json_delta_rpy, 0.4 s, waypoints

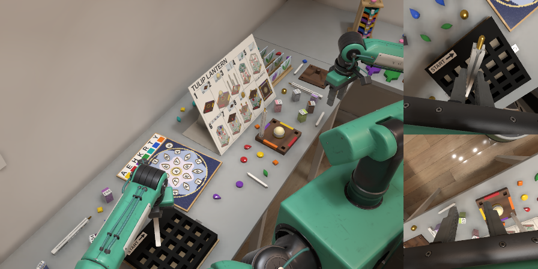R 403 -389 264, -1 0 -100, 0 100 0, 41. L 447 313 170, 15 -7 -99, -48 -87 -1, 13. Base. Camera -142 580 1176, 55 -41 -73, -60 -80 -1

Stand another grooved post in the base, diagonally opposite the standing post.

{"right": {"position": {"x": 0.0, "y": 0.2, "z": 0.2}}, "left": {"position": {"x": -4.1, "y": -129.1, "z": 12.0}, "rotation": {"roll": -11.1, "pitch": -18.3, "yaw": -18.1}, "grip": 0.00}, "base": {"forward": 0.0, "left": -0.2, "turn_left": 0.0}}
